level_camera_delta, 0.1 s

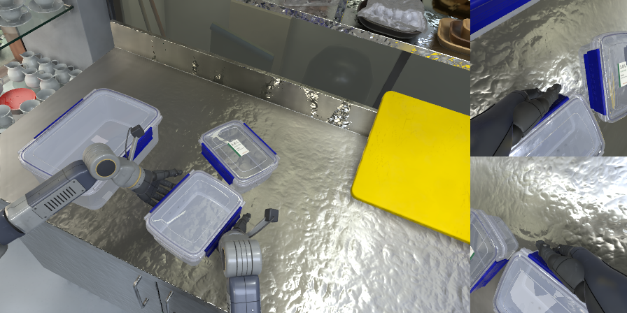R 31 761 442, -52 31 80, 52 85 1, 12, tips 69 88 86, 29 110 119, 6 119 126, -17 114 119, -41 95 103. L -63 760 505, 93 31 -20, 18 -85 -49, 12, tips 69 -88 87, 29 -111 120, 5 -120 125, -17 -114 119, -41 -95 104. Camera 843, 7 76 65, 100 -9 0

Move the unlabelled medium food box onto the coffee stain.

R491491505501499501499t500500500i500500500m500498501r498496503l500499500 L509492494499501499499t500500500i500500500m500502501r499504502l500502501
